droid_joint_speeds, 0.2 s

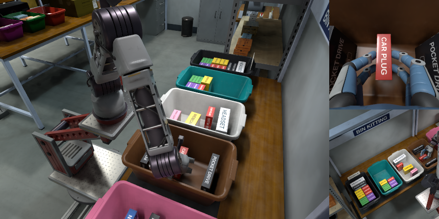R joints 35 38 108 33 64 -61, 695 -151 67, -3 61 -79, 100 6 0, 30, tips 18 -23 147, 18 23 147, -18 22 147, -18 -24 147. Torso joints 448. Base. Camera 836 -613 731, -31 70 -64, 92 40 0

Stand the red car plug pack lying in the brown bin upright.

[0.00, -0.01, 0.00, 0.00, 0.01, 0.01, 0.90, 0.000, 0.023, -0.008, 0.000, -0.027, -0.010, 0.000, -0.029, -0.011, 0.000, 0.033, -0.013, 0.000, 0.000, 0.000, 0.00]
